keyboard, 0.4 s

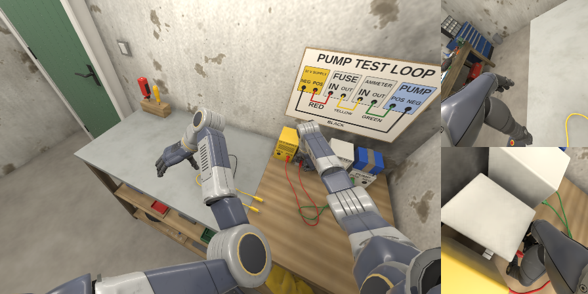R 376 654 518, -25 93 27, 86 34 -38, 6, tips 16 31 106, 19 60 108, 6 45 64, -10 43 57, -22 42 51. L -145 492 375, 0 100 0, 100 0 3, 96, tips 15 12 123, 21 -106 124, 4 -106 125, -13 -107 122, -28 -104 102. Base. Camera 687, 0 72 70, 100 0 0

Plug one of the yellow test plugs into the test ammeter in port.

R> d17 r38 s40 i1 e8 l4 z4 thumb 1 0 0 index 0 1 0 middle 0 -1 8 ring 0 -1 5 little 1 -3 6 L> s1
